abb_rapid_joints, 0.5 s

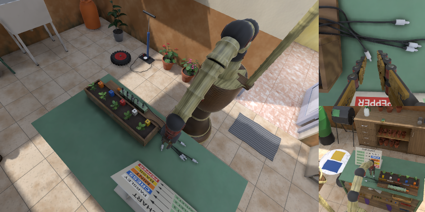R joints -8 35 27 72 0 47 -5, 705 98 84, 0 -1 -100, -24 97 -1, 26. Torso joints 310. Base. Camera 985 222 920, -43 -34 -84, -73 68 9
MoveAbsJ [-8.3,34.5,26.5,71.8,-0.4,46.6,-5.1], vmax, fine, tool0;
g_MoveTo 25.6;
Set_torso [309.5];
Set_base [0.0,0.0,0.0];

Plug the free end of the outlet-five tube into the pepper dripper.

MoveAbsJ [-7.7,37.9,26.1,69.6,-1.5,48.2,-16.6], vmax, fine, tool0;
Set_base [-0.2,0.0,0.0];
